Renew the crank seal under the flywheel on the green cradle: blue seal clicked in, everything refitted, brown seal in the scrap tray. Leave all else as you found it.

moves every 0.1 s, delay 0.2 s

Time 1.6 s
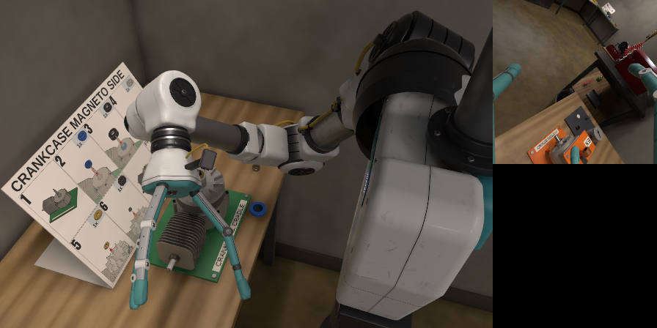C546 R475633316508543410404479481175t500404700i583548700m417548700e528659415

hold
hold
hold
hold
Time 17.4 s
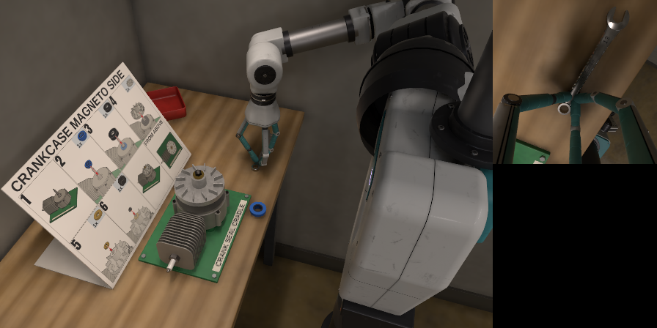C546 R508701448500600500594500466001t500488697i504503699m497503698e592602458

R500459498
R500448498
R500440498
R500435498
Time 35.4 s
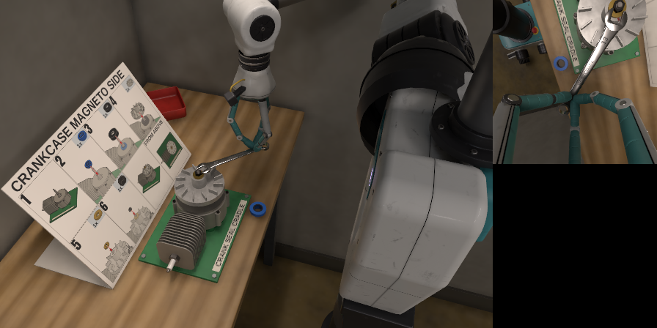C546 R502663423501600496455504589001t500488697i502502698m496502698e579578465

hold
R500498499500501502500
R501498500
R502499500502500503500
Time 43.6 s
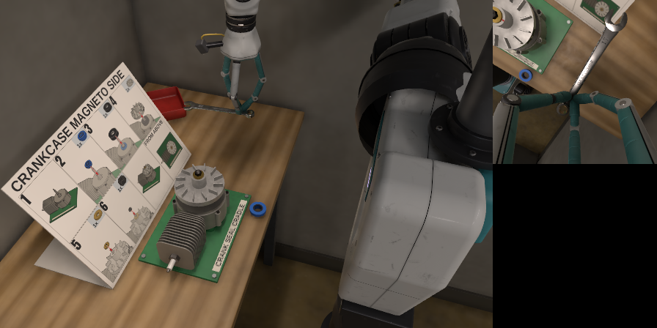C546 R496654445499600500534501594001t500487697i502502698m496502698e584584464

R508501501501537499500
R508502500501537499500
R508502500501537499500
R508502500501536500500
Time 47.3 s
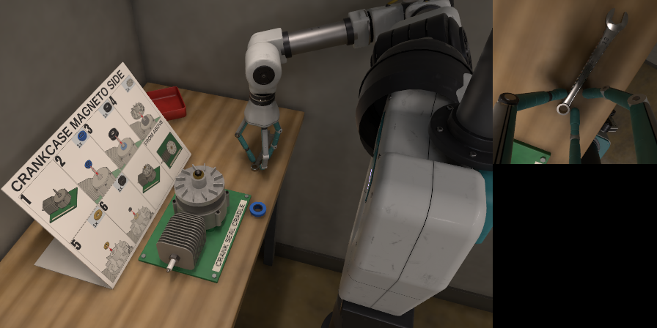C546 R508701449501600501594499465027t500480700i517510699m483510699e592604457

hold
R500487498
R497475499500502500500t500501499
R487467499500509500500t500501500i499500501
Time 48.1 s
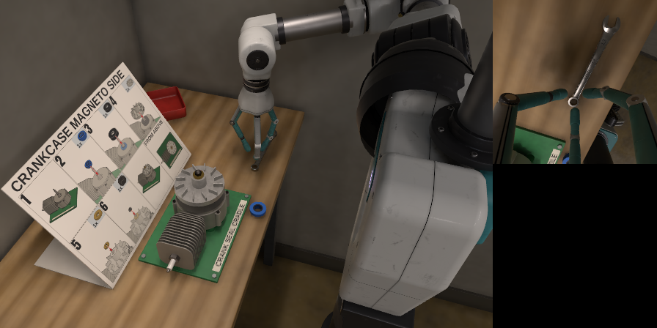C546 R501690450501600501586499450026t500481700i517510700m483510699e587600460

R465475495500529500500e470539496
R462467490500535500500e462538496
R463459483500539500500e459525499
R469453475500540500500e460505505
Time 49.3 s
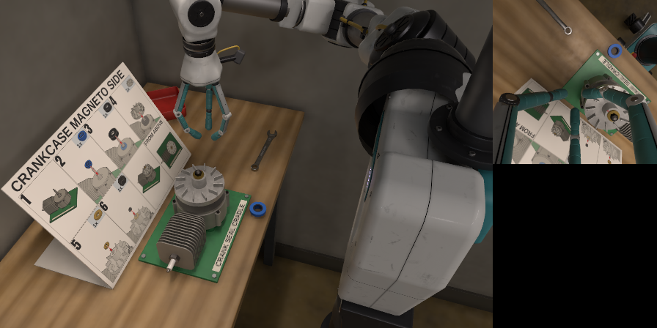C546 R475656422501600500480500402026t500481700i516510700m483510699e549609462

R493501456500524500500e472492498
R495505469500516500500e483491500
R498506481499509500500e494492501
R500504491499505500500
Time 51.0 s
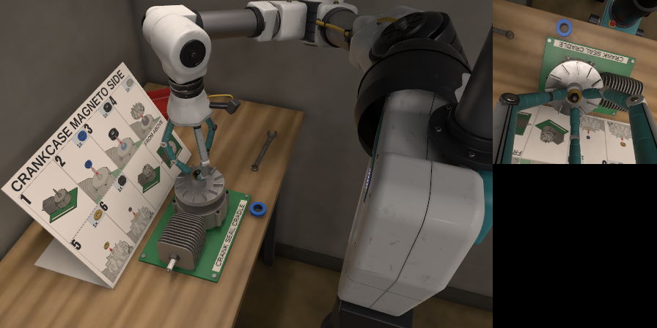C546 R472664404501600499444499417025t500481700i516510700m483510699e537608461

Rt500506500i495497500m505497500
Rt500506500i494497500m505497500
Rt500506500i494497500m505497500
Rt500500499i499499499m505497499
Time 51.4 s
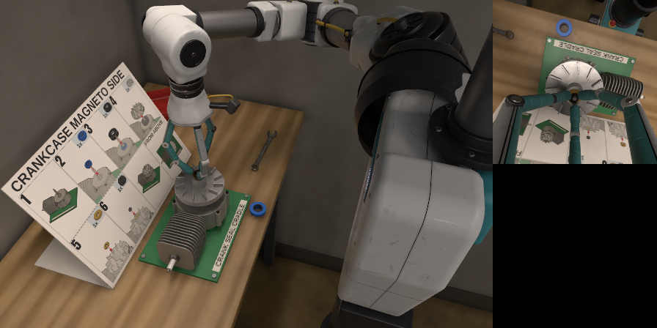C546 R473664404501600499444499417011t500489700i510506701m490506700e537608461

Rm505497500
Rt500505498i494496497m503498498
Rt500511498i488493496m507496497
Rt500511497i487493496m508496496
Rm508496497
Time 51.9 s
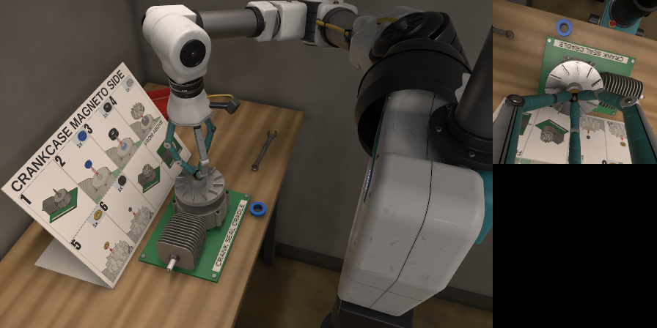C546 R472663404501600499444499417004t500492699i507504699m493504699e537608461

Rt500507498i489494496m508495497
R500501499t500508497i488493495m509494496
Rt500509497i486493495m510494496
Rt500510496i485492494m512493495
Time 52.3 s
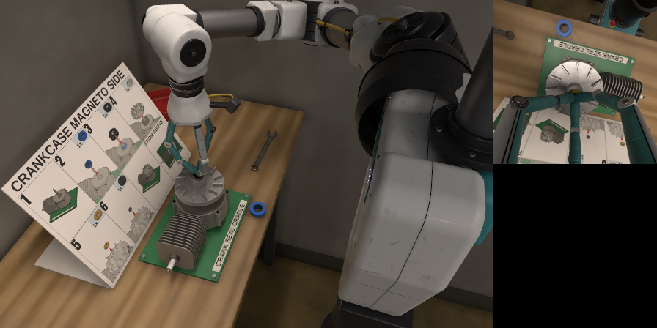C546 R472663404501600499444499417001t500493699i506503699m495503698e537608461

Rt500511496i484491493m513492494
R500501499500487500500
R500501499500464501500
R500501498500443501500
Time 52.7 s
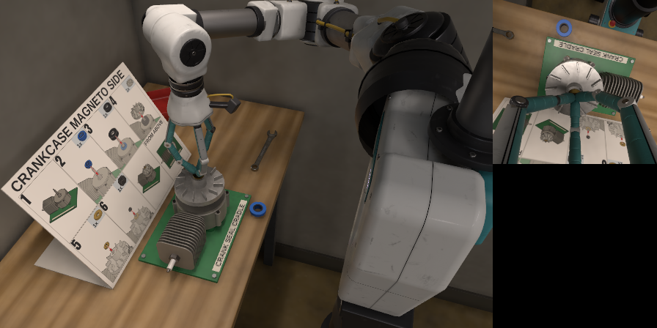C546 R472663404501600499447499415001t500493699i506503699m495503698e537608461

R500501499500432501500
R500501499501427500500
R500501499501426500500
R500501499501426500500
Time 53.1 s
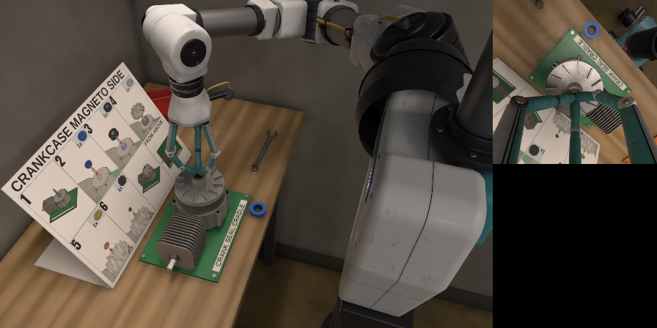C546 R473663404501600499517499401001t500494699i507503699m495504698e537606461

R499501499500426500500
R499501499500426500500
R499501499500426501500
R499501499500426501500e505490504
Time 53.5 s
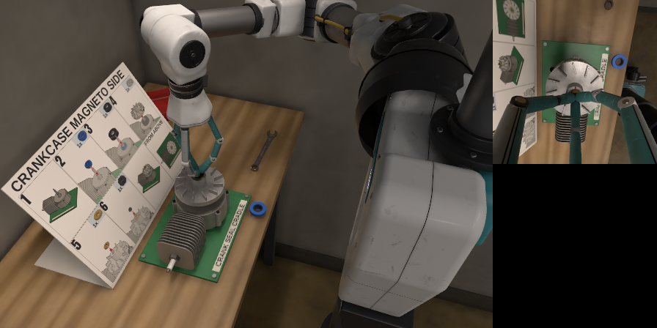C546 R473663404502600500586499449001t500494699i506504699m495504698e536605462

R499501499500426501500
R499501499500426500500
R499501499500426500500
R499501499500426501500
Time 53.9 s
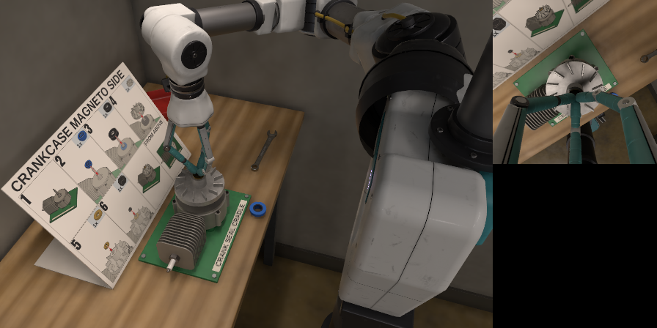C546 R473663404501600501594499534001t500494698i506504699m494505698e536602462

R499501499500426501500
R499501499500426501500
R499501499500426500500
R499501499500426500500
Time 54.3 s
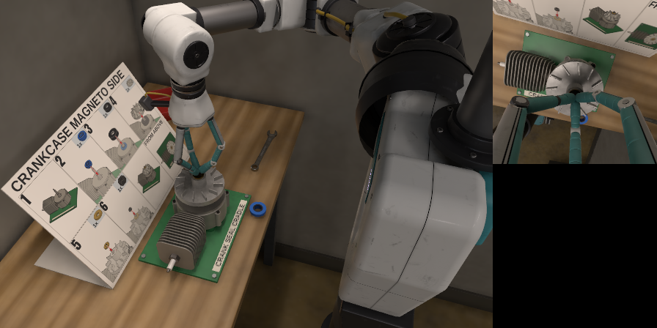C546 R473663404499600501535499594001t500494698i506504699m494504698e536601463

R499501499500426500500
R499501499500426500500
R499501498500426500500e505491503
R499501498500426500500
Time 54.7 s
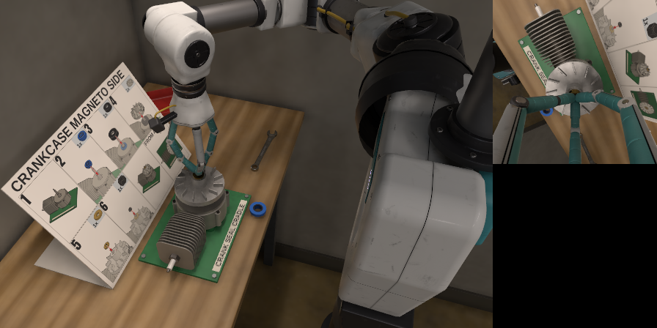C546 R473663404499600500441499581001t500494699i506504699m494504698e537599463

R499501498500426500500
R499501498499439500500
R499501499499462500500
hold
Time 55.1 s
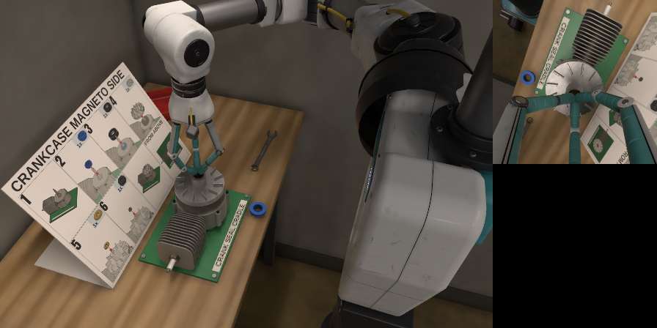C546 R473663404499600499402500521001t500494699i506503699m494504698e537597464

R500501498
hold
hold
R500499499
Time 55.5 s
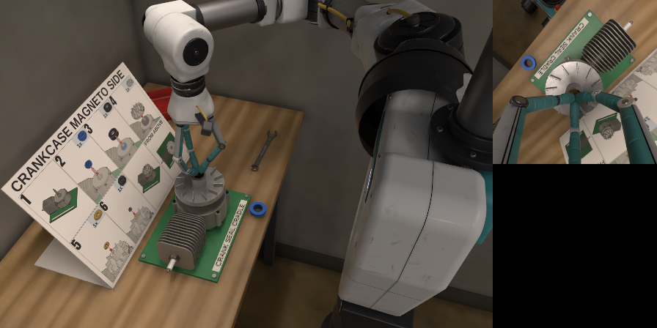C546 R473663404500600499400500507001t500493699i506503699m494503698e537597464

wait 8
R500500498t500506498i491495496m508495497
R500501498t500498500i500500499m499501500
Rt500492501i506504500m494504501
Rt500491501i508505501m493505501
Rt500491501i507504501m492505501
Rt500492502i503501501m497501501
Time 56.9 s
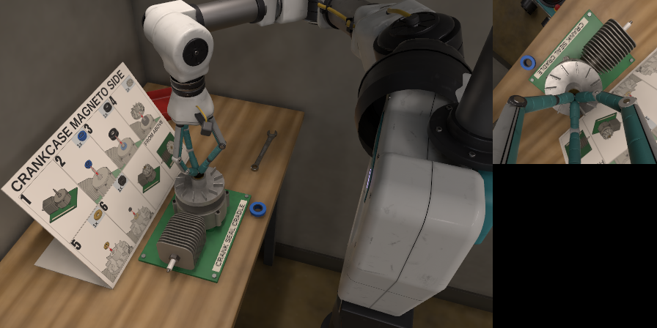C546 R472663404499600499400500507010t500490698i510506699m490506699e537597464

Rt500499500
R501499499501506500500t500502500m501499500
R501499499501527500500i499500500
R501499498500549500500
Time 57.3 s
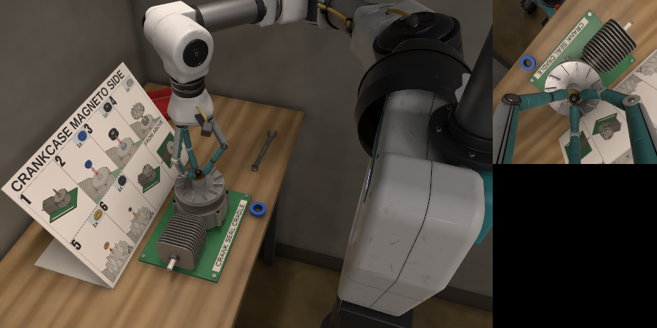C546 R472663404500600499400500508019t500484700i513507700m487507700e537597464

R501499498500565500500
R501499498500571500500
R500499499500573500500
R500499498500573500500
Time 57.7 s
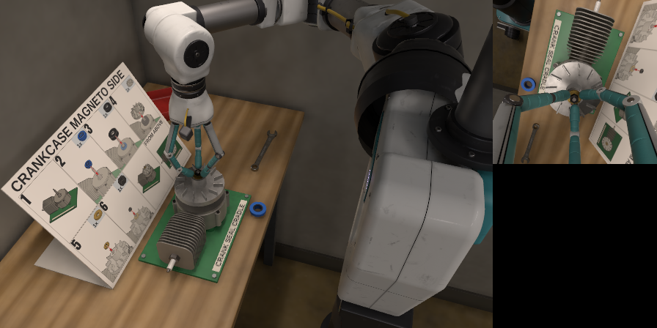C546 R473663404499600499427500568017t500485700i513507700m487507699e537598464

R500499498500573500500
R500498498501573500500e500501500
R501499498501573500500
R501499499501573500500
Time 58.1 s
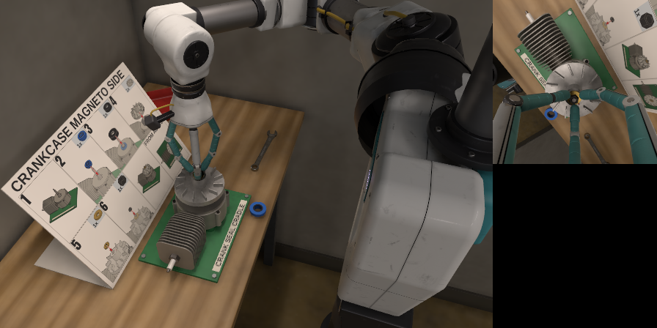C546 R472663404499600500505500600017t500485700i513507700m487507699e537600463

R501499499500573500500
R500499499500573500500
R500499499500573500500
R500499498500574500500
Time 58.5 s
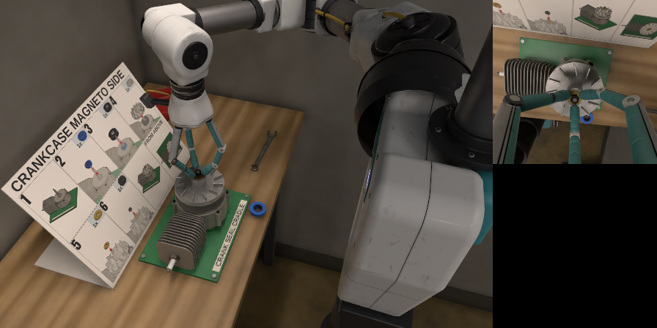C546 R472663404500600501579499561017t500485700i513507700m487507699e536602463

R501499498501574500500
R501499498501573500500
R500499499501573500500
R500499499500573500500e505502500
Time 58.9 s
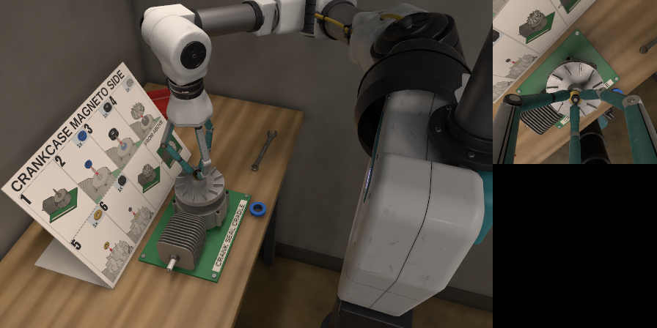C546 R472663404501600501598499478017t500485700i513507700m487507699e536604462

R500499499500573500500
R501498498500573500500
R501499498500573500500
R501499498500574500500t500504500i496498500m503499500
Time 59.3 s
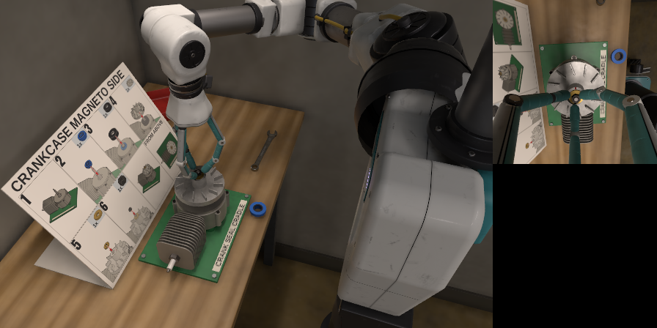C546 R472663404501600500536499407017t500485700i513507700m487507699e536605462

R501499499500574500500t500505500i495497500m504498500
R501499499500568500500t500505500i495497500m504498500
R500499499500546500500t500500499i500500499m504497500
R500500498500524500500t500499500m504497500
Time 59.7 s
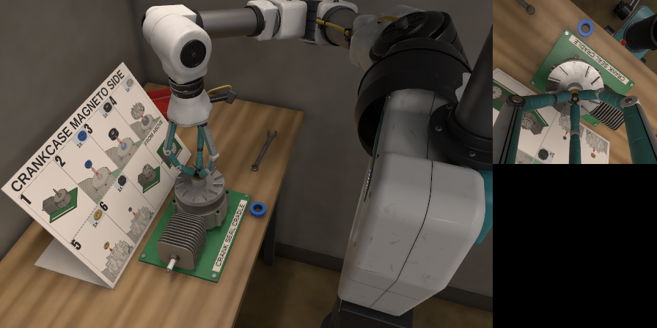C546 R472663404501600499463499407011t500488700i511506701m491506700e537608461

Rt500503499i495498498m502499499
R501499499500497500500t500509498i489494497m506496497
R501499499500474500500t500510497i488494497m506496497
R500499499500450500500i490494497m507495497e502492503
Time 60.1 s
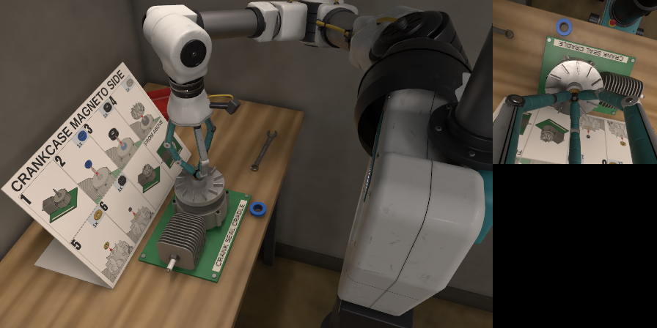C546 R472663404500600499445499416008t500489700i509505699m492505699e538608461

R500500499501434500500i492495497m506496497
R500501499501428500500t500505498i491495496m507496497
R500501499500426500500t500506498i489494496m508495497
R500501499500426500500t500507498i487493495m510494496
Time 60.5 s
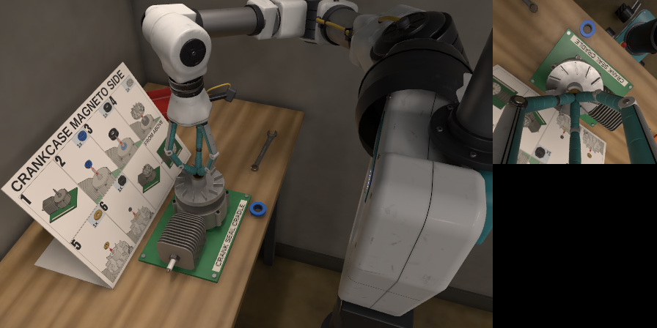C546 R473663404501600499508499400001t500493698i507504699m495503698e537606461

R500501499500426500500t500508497i486492494m511493495
R500501499500426501500t500509497i485492494m512492495
R500501499500426501500
R500501499500426501500
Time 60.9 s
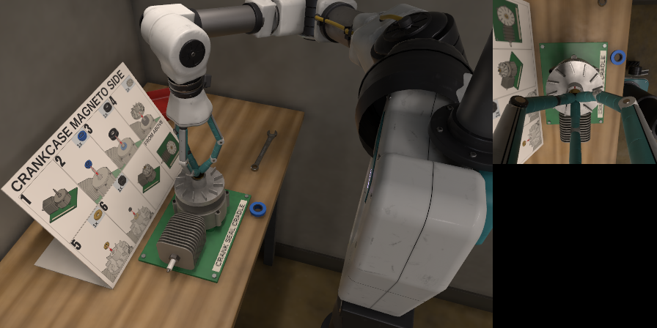C546 R473663403501600500581499442001t500494698i507504699m495504698e536605462

R500501499501426500500
R499501499501426500500
R499501499500426500500e505491504
R499501500500426500500
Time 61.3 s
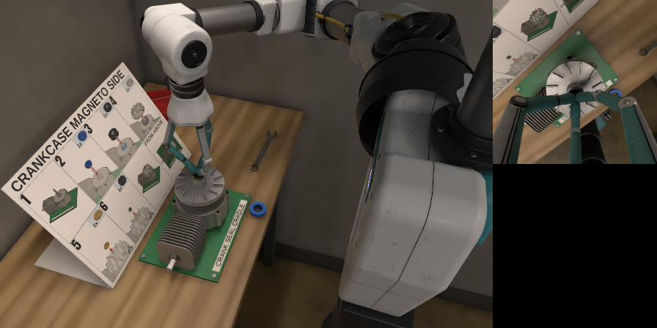C546 R473663404501600501594499535001t500494698i507504699m495504698e536603462

R499501500500425501500
R499501499500425501500
R499501499500426501500
R499501499500426500500
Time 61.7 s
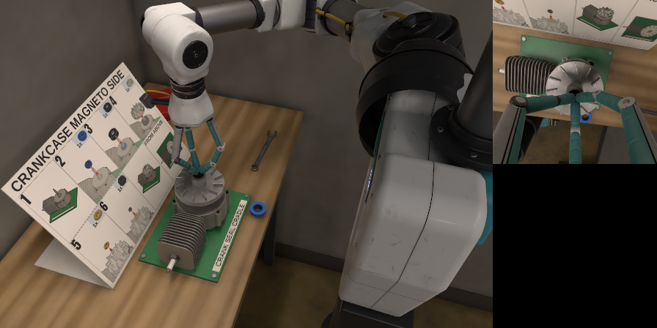C546 R473663404500600501533499594001t500494698i506504699m494504698e536600463

R499501499500426500500
R499501499500426500500
R499501499500426500500
R499501499500426500500
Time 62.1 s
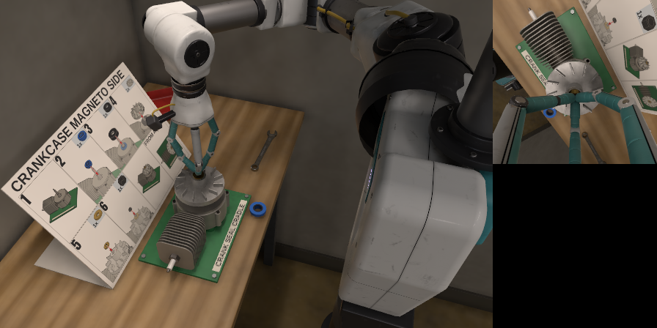C546 R473663404499600500459499591001t500494698i506504699m494504698e537599463

R499501499500426500500
R500501498500431500500e505493503
R500501498500452500500
R500501499500475500500
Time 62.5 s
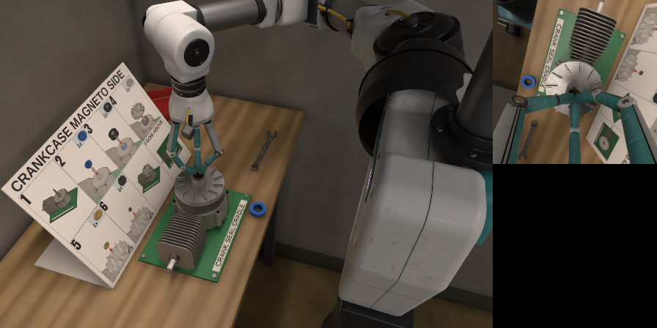C546 R473663404499600500404499528001t500494698i506503699m494503698e537598464

hold
hold
hold
R500499499
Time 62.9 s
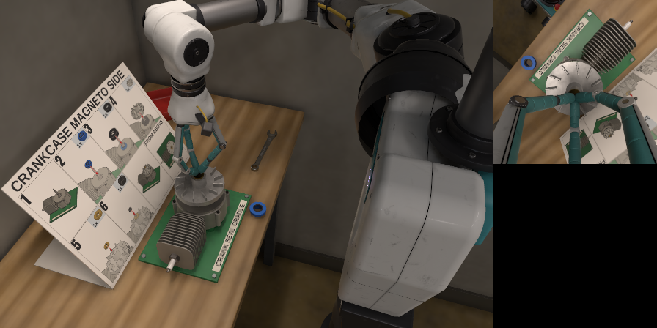C546 R473663404499600499400500507001t500493698i506503699m494503698e537597464

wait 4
Rt500508497i487493494m511494495
R500500499t500502499i494497497m505497498
R500501498t500495500i503502499m497502500
Rt500492501i507504500m493504501
Rt500492502i508505502m492505502
Rt500492503i505503502m493505502
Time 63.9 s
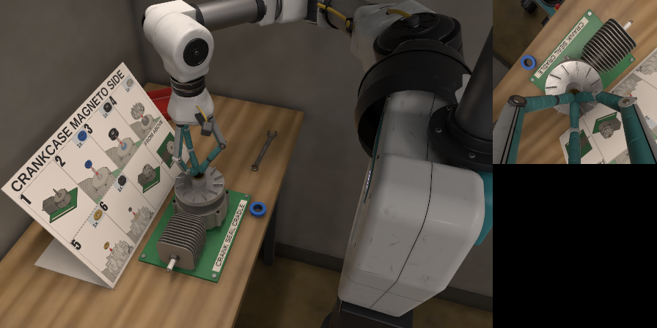C546 R472663404499600499400499507005t500491698i508504698m492504698e537597464

R501500499500511500500t500497501m498501501
R501499499500533500500t500500499
R501499499500555500500t500501499m501499499
R501499498500567500500t500501500
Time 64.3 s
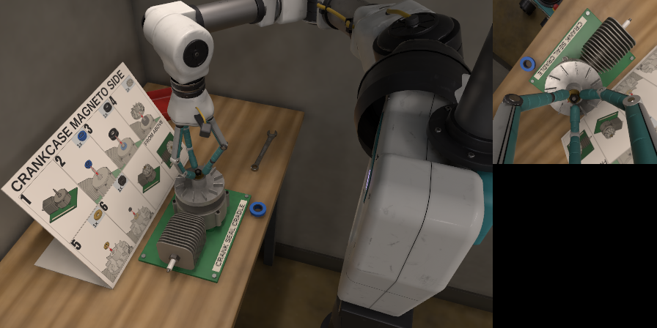C546 R472663404499600499402500521019t500484700i513507700m486508700e537597464

R501499498500572500500
R500499498500573500500
R500498498500573501500
R501499498500573500500
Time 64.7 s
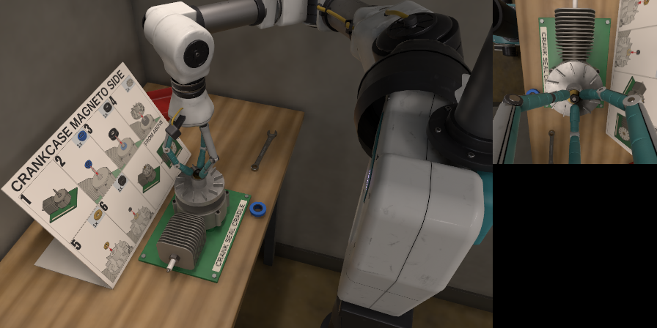C546 R472663404499600500458500591017t500485700i513507700m487507699e537599464

R501499498500573500500e502501500
R501499498500573500500
R500499498501573500500
R500499498501573500500
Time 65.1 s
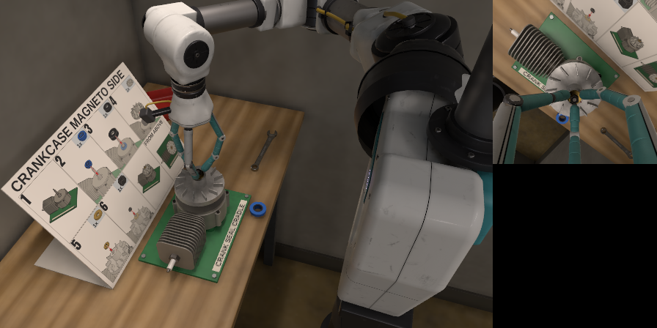C546 R472663404499600500532500595017t500485700i513507700m487507699e537600463

R500499499500574500500
R500499499500574500500
R501499499500573500500
R501499499500573500500
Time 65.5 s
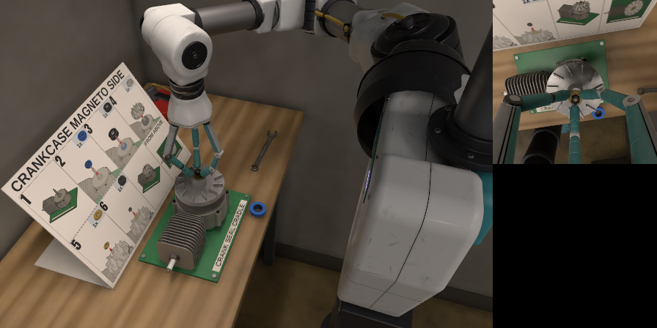C546 R472663404500600501593499536017t500485700i513507700m487507699e536602463

R500499499500573500500
R500499499500573500500e503502499
R501499498500573500500
R501499498500573500500
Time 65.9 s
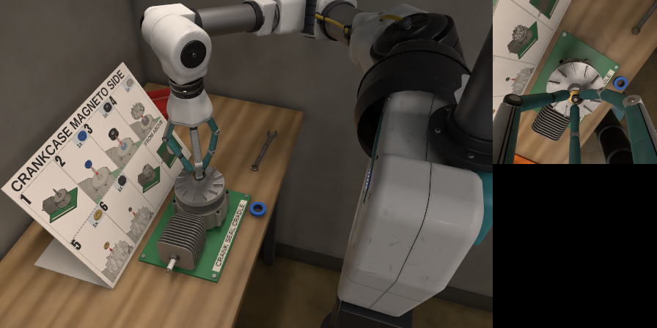C546 R472663404501600500582499443017t500485700i513507700m487507699e536604462

R501499498500574499500
R500498499500574499500
R500499499500573499500t500506500i495497500m504498501
R500498499501573500500
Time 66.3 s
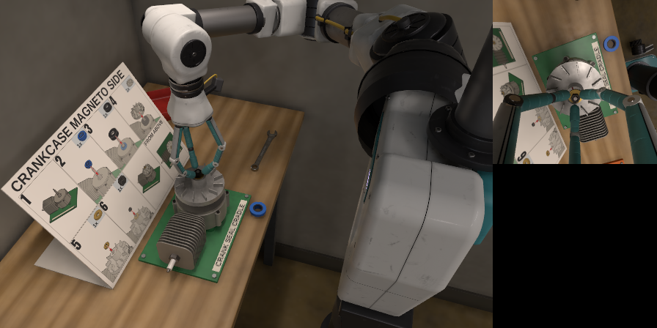C546 R473663404501600499519499402017t500485700i513507700m487507699e537606462

R501499498500562500500t500506499i494497499m504498500
R501499498500540500500t500500499i499500499m505497500
Rm505497499
Rt500502499i497499499m501499499
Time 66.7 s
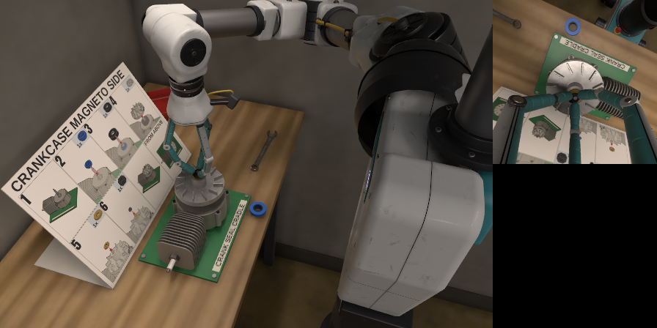C546 R472663404500600499448499414010t500489700i511505700m491505700e537608461

R501500498500490500500t500507498i491495497m506497497e505495503
R501499498500466500500t500509497i489494496m508495496
R501499499500445500500
R500500499500432500500m508496497
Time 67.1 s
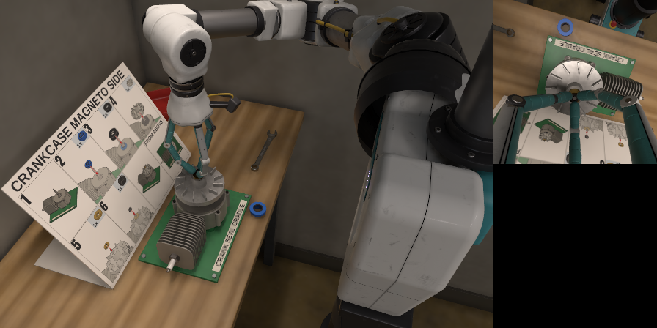C546 R472663404501600499464499407002t500493698i507504698m494503698e537607461

R500500499500428500500t500505499i491495497m508496497
R500500499501426500500t500506498i490495496m509495496
R500501499501426501500t500507498i488494496m510494496
R500501499500426501500t500508497i487493495m512493495
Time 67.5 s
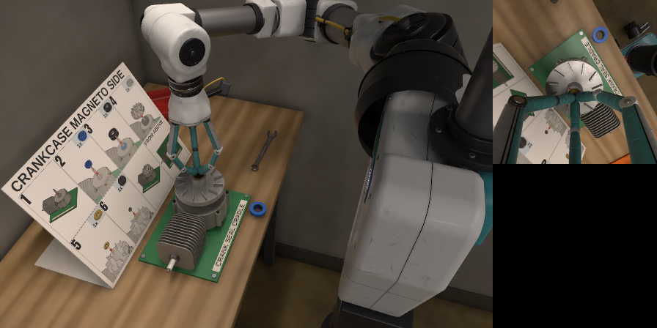C546 R473663403502600500545499411002t500494698i507504699m495504698e536605462

R500501499500426500500t500509497i485492494m513491494
R500501499500426500500
R500501499500426500500e503491503
R500501499500426501500
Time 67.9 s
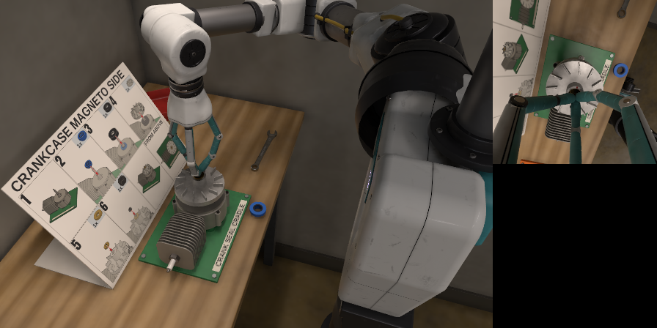C546 R473663403501600500597499477001t500494698i507504698m495505698e536604462

R500501500500426501500
R499501500500426501500
R499501499500426500500
R499501499500426500500
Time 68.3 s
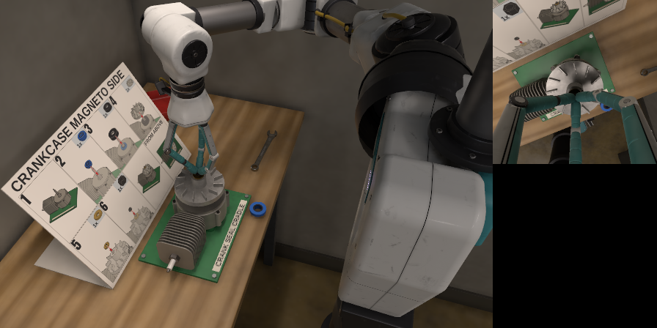C546 R473663404500600501586499551001t500494698i507504698m495505698e536601463

R499501499500426500500
R499501499500426501500
R499501499500426501500
R499501499500426501500
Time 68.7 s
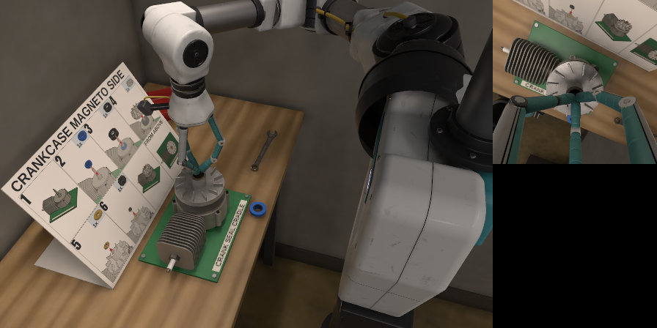C546 R473663404500600501516499599001t500494698i506504698m495505698e536600463

R499501499500426500500e506492503
R499501499500426500500
R499501499500426500500
R499501498500426500500
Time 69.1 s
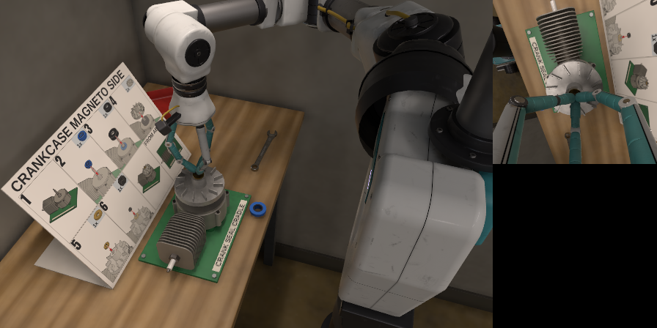C546 R473663404499600500435499576001t500494698i506503698m495504698e537598464

R499501498500437500500
R499501498500459500500
hold
R500501498
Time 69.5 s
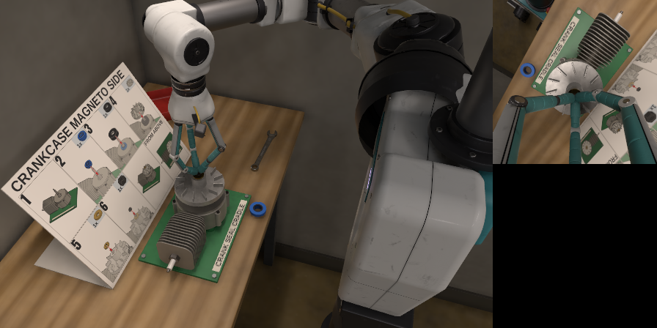C546 R473662404500600499400500510001t500493698i506503698m495504698e537597464

hold
hold
R500499499
hold
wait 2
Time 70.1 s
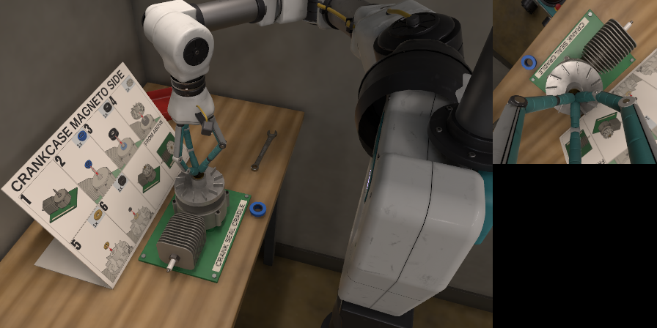C546 R473662404500600499400500507001t500493698i507503698m495504698e537597464

Ri486493494m513492494
R500500498t500507497i489495495m510493495
Rt500500499i497499498m502498498
R500501498t500494501i504503500m495503500
Rt500492502i506505501m493504501
Rt500491502i508506502m492504502
R501500498500501500500t500491503i504503502m496502502
R502501499500517500500t500493502
